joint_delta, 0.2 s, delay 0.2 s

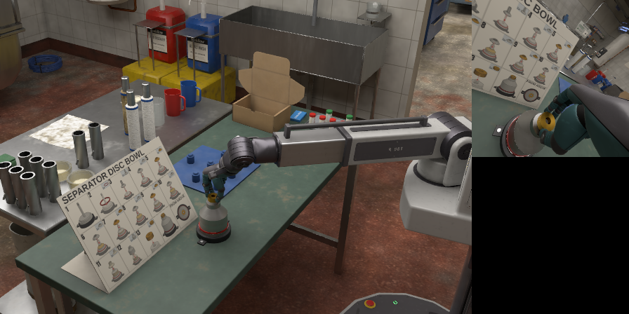R joints -36 92 171 -34 -77 70, 677 346 142, 0 1 -100, 87 -50 -1, 24, tips 14 27 122, 24 66 123, 6 65 122, -8 28 64, -17 31 57. Torso joints 678. Base. Camera 95 1568 1077, 33 -80 -51, -92 -39 1

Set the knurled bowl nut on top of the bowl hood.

R496499507490479523485t503509498i499494499m500496499r500500499l501500502 B500500500
